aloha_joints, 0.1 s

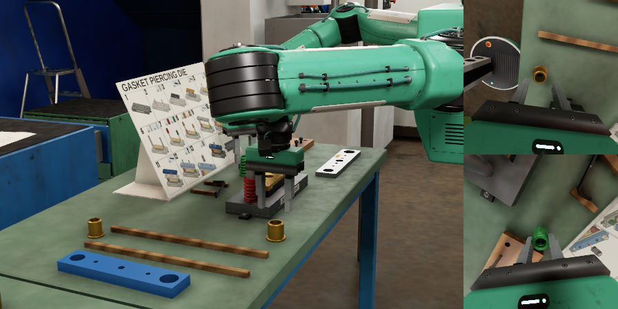R joints 98 28 -118 86 -81 66 99, 650 -156 49, 0 0 -100, 71 71 0, 31. L joints 96 56 -112 134 -100 76 -12, 406 228 76, 0 0 -100, 100 0 0, 48. Torso joints 654. Base. Camera -46 1349 513, 42 -87 -26, -90 -43 -3
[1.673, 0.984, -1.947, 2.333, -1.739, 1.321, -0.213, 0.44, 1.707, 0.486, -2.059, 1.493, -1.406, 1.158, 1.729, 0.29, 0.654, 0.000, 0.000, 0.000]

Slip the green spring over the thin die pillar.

[1.669, 0.991, -1.951, 2.337, -1.746, 1.320, -0.215, 0.44, 1.708, 0.486, -2.059, 1.493, -1.406, 1.158, 1.729, 0.00, 0.654, 0.000, 0.000, 0.000]
